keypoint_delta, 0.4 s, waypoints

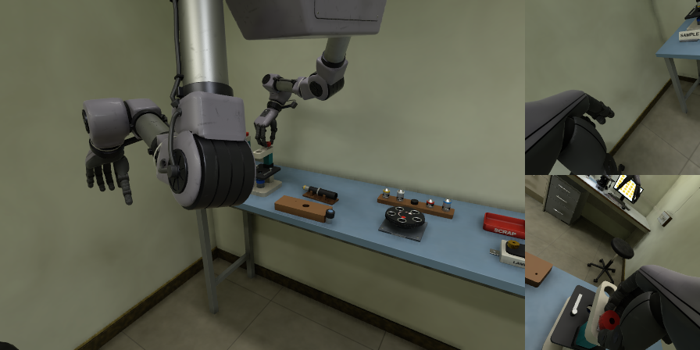R 6 366 1268, 1 100 0, -74 1 -68, 23, tips 15 28 124, 22 66 126, 5 66 125, -12 43 56, -28 40 51. L -353 306 688, 1 100 1, 60 1 -80, 96, tips 15 12 123, 26 -105 124, 5 -106 125, -16 -106 122, -40 -102 103. Base. Camera 561, -2 37 93, 100 4 0

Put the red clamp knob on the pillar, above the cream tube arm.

R498502498498500468502500532t500503499i500497499m500499500r500497510l501498508 L501500499498501501498500501 B501500500
